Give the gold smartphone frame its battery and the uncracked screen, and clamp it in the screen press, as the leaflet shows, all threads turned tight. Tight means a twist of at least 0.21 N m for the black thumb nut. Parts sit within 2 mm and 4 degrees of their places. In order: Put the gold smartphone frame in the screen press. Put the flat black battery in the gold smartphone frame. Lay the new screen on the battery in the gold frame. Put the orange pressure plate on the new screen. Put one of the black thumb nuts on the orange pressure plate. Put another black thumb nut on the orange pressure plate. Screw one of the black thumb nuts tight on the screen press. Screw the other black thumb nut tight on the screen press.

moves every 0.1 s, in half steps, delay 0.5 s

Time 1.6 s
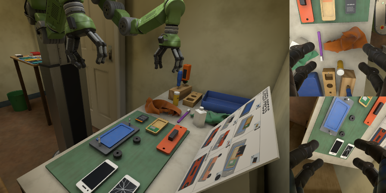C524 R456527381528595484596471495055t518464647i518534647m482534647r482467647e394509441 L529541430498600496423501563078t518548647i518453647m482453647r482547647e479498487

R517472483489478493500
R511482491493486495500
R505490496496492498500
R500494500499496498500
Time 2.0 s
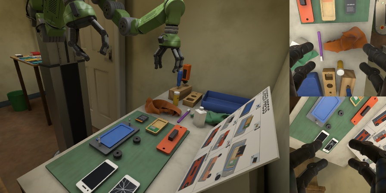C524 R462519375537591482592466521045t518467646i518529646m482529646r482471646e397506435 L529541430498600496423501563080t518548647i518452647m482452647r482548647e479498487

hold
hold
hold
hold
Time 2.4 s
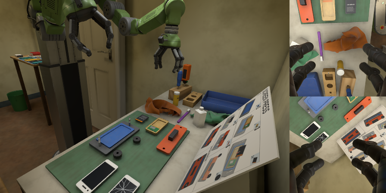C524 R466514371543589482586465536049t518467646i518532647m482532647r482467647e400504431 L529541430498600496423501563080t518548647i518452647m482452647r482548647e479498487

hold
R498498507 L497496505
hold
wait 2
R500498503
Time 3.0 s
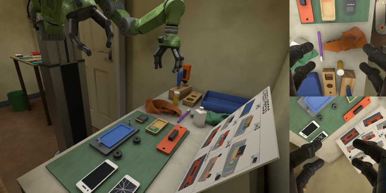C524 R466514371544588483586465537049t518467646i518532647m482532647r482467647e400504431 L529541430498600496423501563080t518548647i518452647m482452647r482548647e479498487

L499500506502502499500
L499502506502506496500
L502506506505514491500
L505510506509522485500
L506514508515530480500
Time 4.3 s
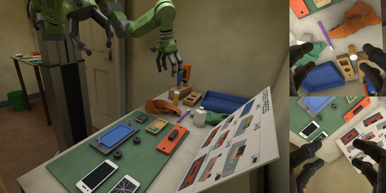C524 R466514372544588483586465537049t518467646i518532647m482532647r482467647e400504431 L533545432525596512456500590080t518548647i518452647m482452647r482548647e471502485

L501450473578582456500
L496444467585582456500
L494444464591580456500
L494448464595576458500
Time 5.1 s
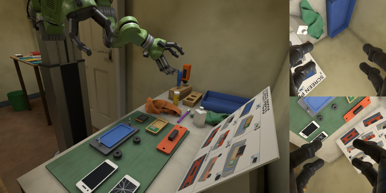C524 R466514371544588483586465537049t518467646i518532647m482532647r482467647e400504431 L538531424590542513532418547080t518548647i518452647m482452647r482548647e452515486

L451462465606558436500
L439462464602552429500
L439458467588548427500
L456456474559544436500
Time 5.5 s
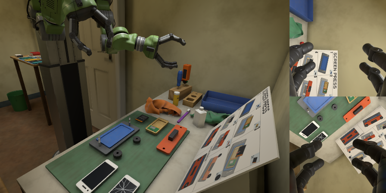C524 R466514372544588483586465537049t518467646i518532647m482532647r482467647e400504431 L537522416598516490513404475080t518548647i518452647m482452647r482548647e448521493

L478452482532544450500
L492454491515544467500
L500456500506542479500
L499464508503542485500
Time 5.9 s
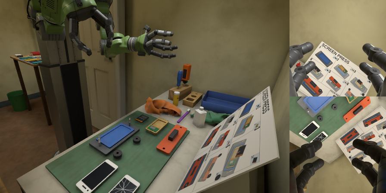C524 R466514372544588483586465537049t518467646i518532647m482532647r482467647e400504431 L526513407588493454456455422080t518548647i518452647m482452647r482548647e442529505

L494468515504542489500
L492470528507544489500e508320532
L480468542514552491500
L468482550523558497500
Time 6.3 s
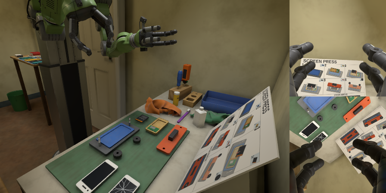C524 R466514372544588483586465537049t518467646i518532647m482532647r482467647e400504431 L520504402566481427425491435080t518548647i518452647m482452647r482548647e443532514

L465500555531556500500
L473522556532544505500
L488526551528530503500
L492526550527522501500
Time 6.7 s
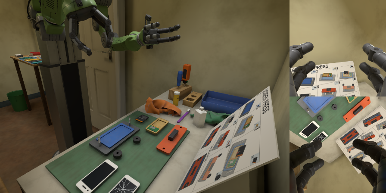C524 R466514372544588483586465536049t518467646i518532647m482532647r482467647e400505431 L521500403546478414412500453080t518548647i518452647m482452647r482548647e445512518

L493530555528520503500
L496534558529518504500
L498534561529514504500
L500532562529510504500
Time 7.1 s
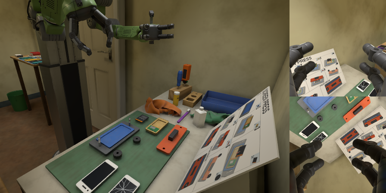C524 R466514372544588483586465537049t518467646i518532647m482532647r482467647e400505431 L514503413517498401402506483080t518548647i518452647m482452647r482548647e446499525

L500530562527508504500
L501530561527506504500
L503528557525504502500
L504524551523504502500
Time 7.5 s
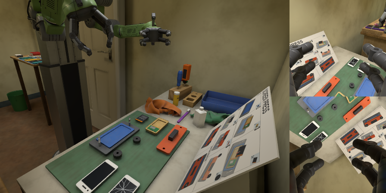C524 R466514372544588483586465537049t518467646i518532647m482532647r482467647e400505431 L513512425504519402400506497080t518548647i518452647m482452647r482548647e445500529

L503520547520502502500
L503516542517502502500
L501514536515500503500
L502510527511500501500
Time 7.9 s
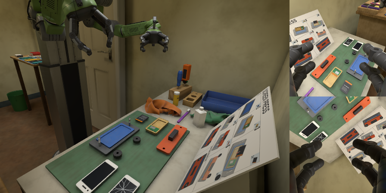C524 R466514372544588483586465537049t518467646i518532647m482532647r482467647e400505431 L513520438499538408400503502080t518548647i518452647m482452647r482548647e445500531

L501506520507500502500
L500502513504500502500
hold
hold
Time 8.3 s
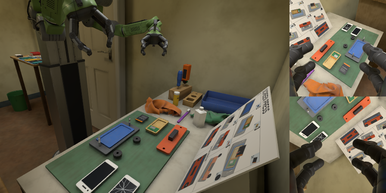C524 R466514372544588483586465537049t518467646i518532647m482532647r482467647e400505431 L513524447497550413400501503080t518548647i518452647m482452647r482548647e445501533

hold
hold
hold
L497500500
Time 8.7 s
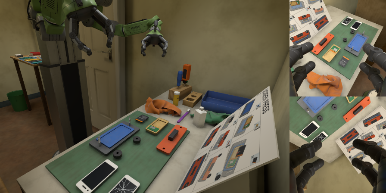C524 R466514372544588483586465537049t518467646i518532647m482532647r482467647e400505431 L514526450497553415400500503080t518548647i518452647m482452647r482548647e445501533

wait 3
B503499498
B511496489
L500498500 B523490477
B535485466
B543482459
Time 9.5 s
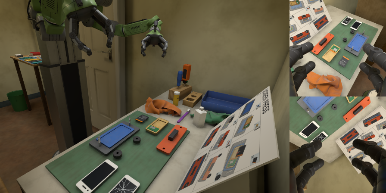C524 R466514372544588483586465537049t518467646i518532647m482532647r482467647e400505431 L514526449497553415400500504080t518548647i518452647m482452647r482548647e445501533

B545480456
B543481458
B537484464
B526489473
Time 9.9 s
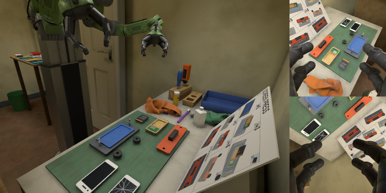C524 R464513367543588481587465534049t518467646i518532647m482532647r482467647e401505426 L514525443494552415400500507080t518548647i518452647m482452647r482548647e449501527

B513494486
hold
hold
hold
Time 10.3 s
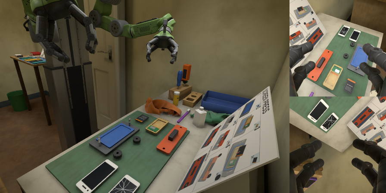C524 R460515340540589476591465523049t518467646i518532647m482532647r482467647e403505409 L519527409483553417402499519080t518548647i518452647m482452647r482548647e463501503

hold
hold
hold
hold
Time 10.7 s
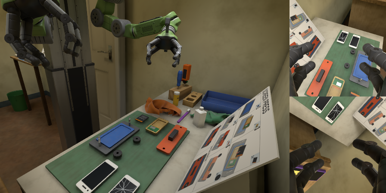C524 R455514332539588474592464518049t518467646i518532647m482532647r482467647e403505403 L518525398480553418403500524080t518548647i518452647m482452647r482548647e467501494

hold
hold
hold
R500500503 L500500503
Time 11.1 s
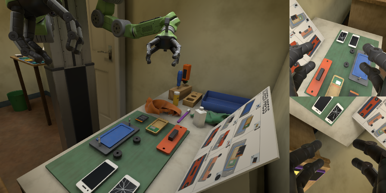C524 R456514332539588474592465518049t518467646i518532647m482532647r482467647e403505403 L518526398479553418403499524080t518548647i518452647m482452647r482548647e468501494

R502508499e502508499 L502508499e502508499
R502520499e502520499 L502520499e502520499
R498532501e502534499 L498532501e500534500
R497542503e500542500 L497542503e500542500
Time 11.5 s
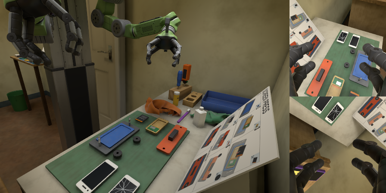C524 R455514332539588474592465518049t518467646i518532647m482532647r482467647e403505403 L518526398480553418403500524080t518548647i518452647m482452647r482548647e468501494

R497550503e498548501 L497550503e500546500
R498552504e498550501 L498552504e502548499
R500550503e500550500 L500550503e502548499
R500544503e502546499 L498544501e502546499
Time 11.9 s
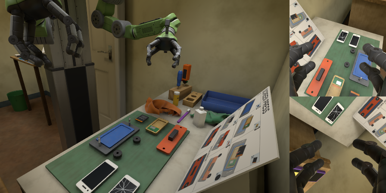C524 R456516332539588474592465518049t518467646i518532647m482532647r482467647e403507403 L518528398480553418403500524080t518548647i518452647m482452647r482548647e468503493

R498542501e502544499 L498542501e502544499
R498540501e502542499 L498542501e502544499
R498540501e502542499 L500542503e502544499
R500540503e502542499 L500540503e502544499
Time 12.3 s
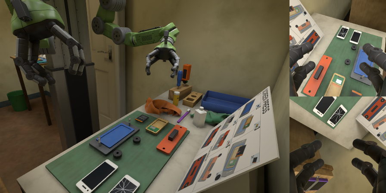C524 R455528332539588474592465518049t518467646i518532647m482532647r482467647e403519403 L518540398479553418403500524080t518548647i518452647m482452647r482548647e468515494

R500542503e500544500 L498542501e502544499
R498542501e500544500 L498542501e502542499
R498540501e500542500 L498540501e500542500
R498538501e502540499 L500538503e500542500
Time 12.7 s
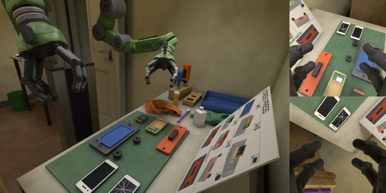C524 R456537332539588474592465518049t518467646i518532647m482532647r482467647e403528403 L518549398480553418403500524080t518548647i518452647m482452647r482548647e468524494

R498540504e502542499 L497540503e502542499
R498534504e500538497 L498534501e502540499
R498522501e502530496 L498524501e502532499
R498510501 L500510503e502520499
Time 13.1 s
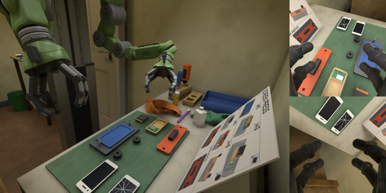C524 R456545332539588474592465518049t518467646i518532647m482532647r482467647e403535403 L518557398480553418403500524080t518548647i518452647m482452647r482548647e468531494

R498502501 Le502506499
hold
hold
hold
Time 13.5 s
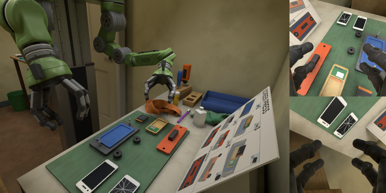C524 R456554332539588474592465518049t518467646i518532647m482532647r482467647e403545403 L518566398480553418403500524080t518548647i518452647m482452647r482548647e468542494

L500510503502506499500t500498500i500502500m500502500r500498500
L501524504503514497500t500493500i500507500m500507500r500493500
L506542508506524498500t500488500i500512500m500512500r500488500
L509556508507530496500i500512500m500512500r500488500
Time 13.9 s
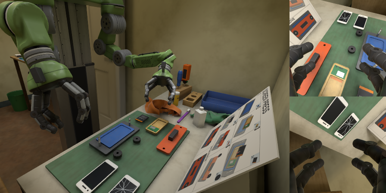C524 R456555332539588474592465518049t518467646i518532647m482532647r482467647e403546403 L518567398480553418403500524080t518548647i518452647m482452647r482548647e468542494

L510564510509534495500t500500499i500502500m500502500r500498500
L509562511509534495500t500491498i500514498m500514498r500486498
L505548509507528496500t500497500i500502500m500502500r500498500
L502532506506518498500t500490499i500514498m500514498r500486498
